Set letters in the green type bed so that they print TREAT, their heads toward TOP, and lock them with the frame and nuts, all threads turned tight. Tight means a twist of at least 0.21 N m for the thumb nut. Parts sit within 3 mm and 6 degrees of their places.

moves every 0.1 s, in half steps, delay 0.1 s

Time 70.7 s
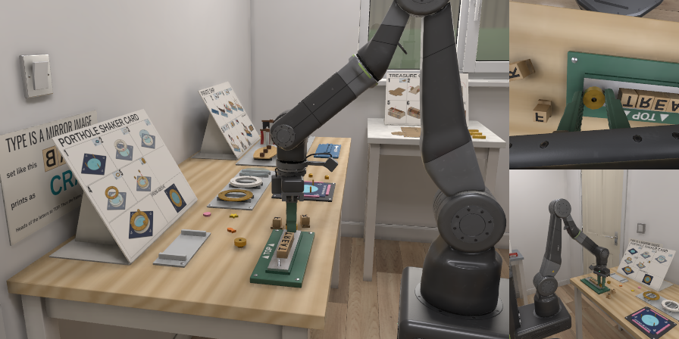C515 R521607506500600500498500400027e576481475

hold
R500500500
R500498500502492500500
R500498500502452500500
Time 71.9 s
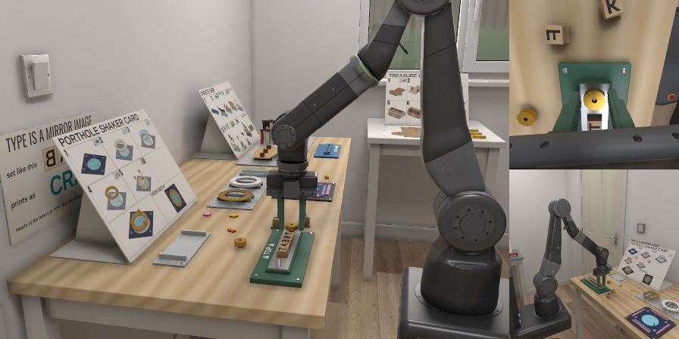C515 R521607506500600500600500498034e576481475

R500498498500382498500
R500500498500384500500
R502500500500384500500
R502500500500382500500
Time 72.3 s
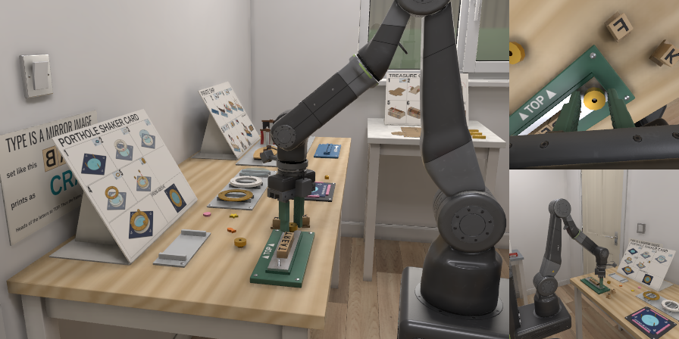C515 R521608506500600500565500576034e576481475

R500498500500382500500
R500498500500384500500
R500500500500384500500
R500500500500382500500
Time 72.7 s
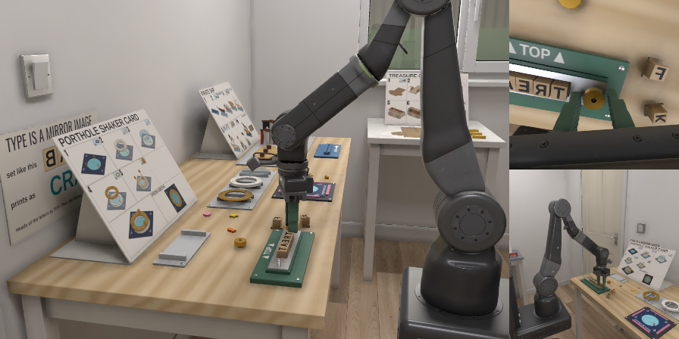C515 R521607506500600500482500598034e576481475

R502500500500382500500
R502498500500384500500
R502498498500384500500
R500500498502382500500
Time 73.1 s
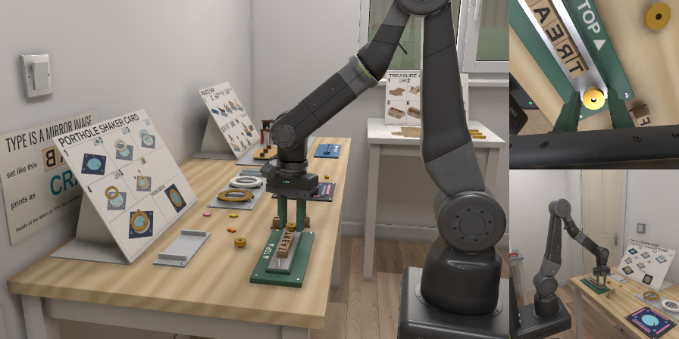C515 R521607506500600500412500548034e576481476

R500500500502382500500
R500500500500384500500
R502500500500384500500
R502500500500384500500
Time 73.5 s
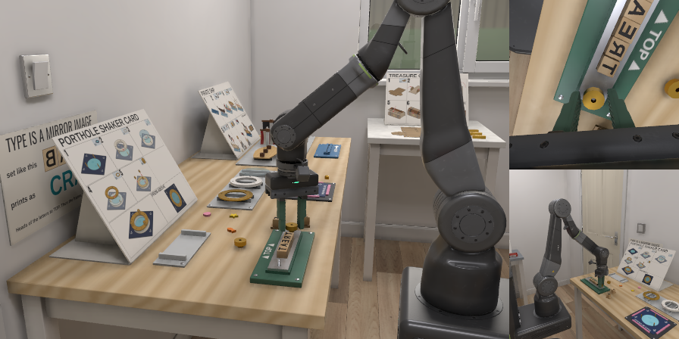C515 R521608506500600500407500462034e576481475

R500498500500390500500
R500498500500432500500
R502498500500476500500
R502500500
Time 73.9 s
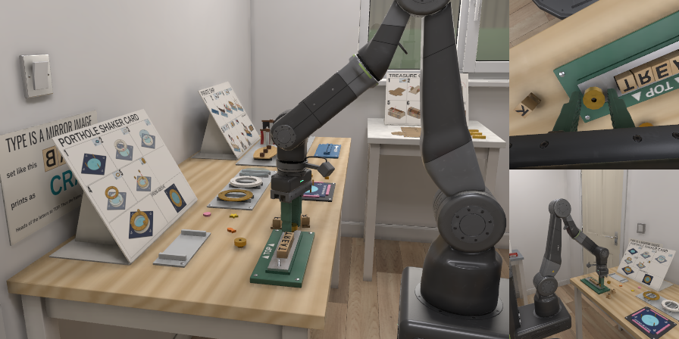C515 R521607506500600500448500415034e576481475

hold
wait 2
R500498500500500500487
hold
hold
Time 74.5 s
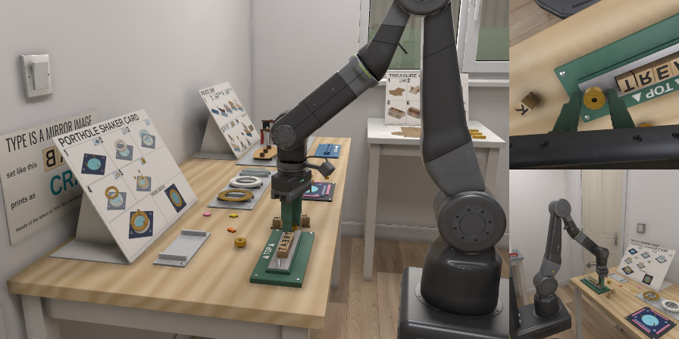C515 R521607506500600500448500414034e576481475

hold
hold
hold
R502500500500526500500
R502500500500570500500
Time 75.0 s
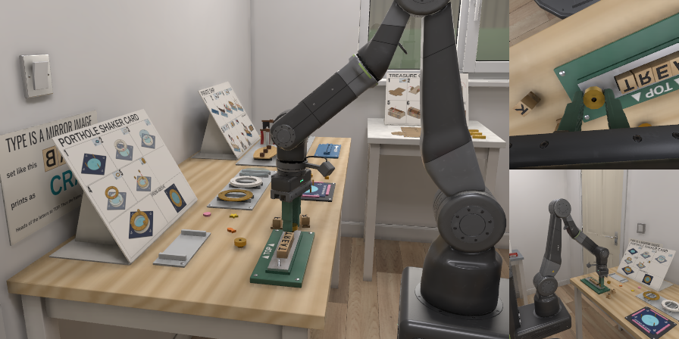C515 R521607506500600500448500414026e576481475

R502500500500598500500
R502500498500608500500
R502500498500610500500
R500500500500610500500
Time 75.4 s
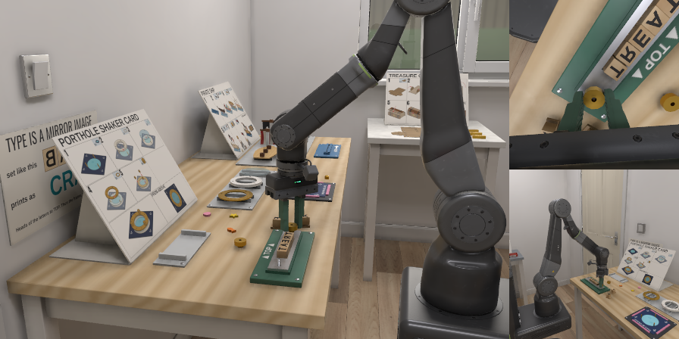C515 R521607506500600500407500463026e576481475

R500500500500610500500
R500500500500608500500
R500500500500608500500
R500500500500610500500
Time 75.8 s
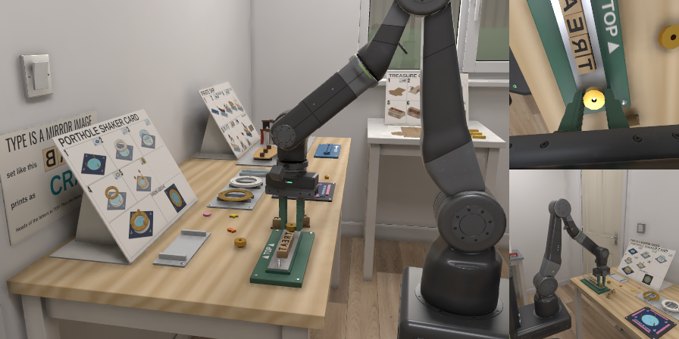C515 R522607506500600500410500544025e576481475

R500500500500610500500
R500500500500610500500
R500500500500610500500
R500500500500610500500
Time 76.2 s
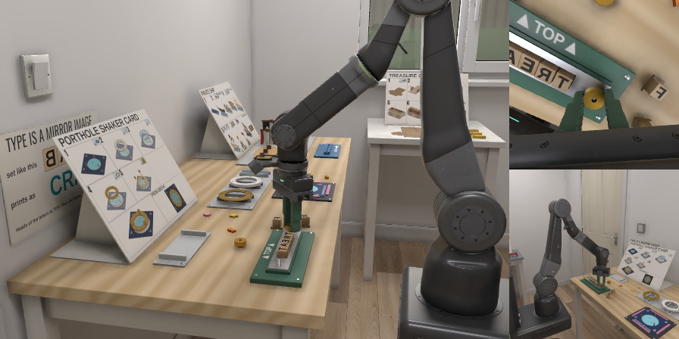C515 R522607506500600500472500596025e576481475

R500500500500608500500
R500500500500608500500
R500500500500610500500
R500500500500610500500
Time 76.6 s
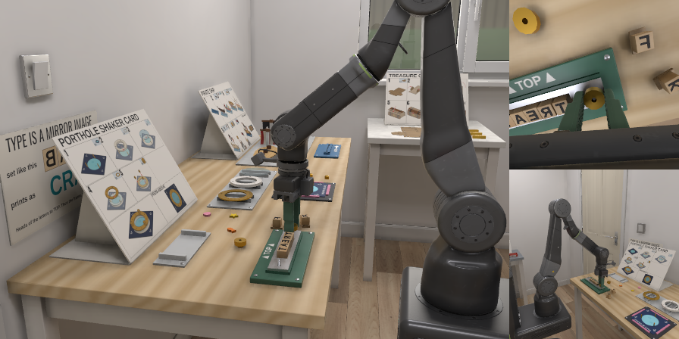C515 R522607506500600500551500586025e576481475

R500500500500610500500
R500500502500610500500
R500500502500610500500
R500500502500608500500
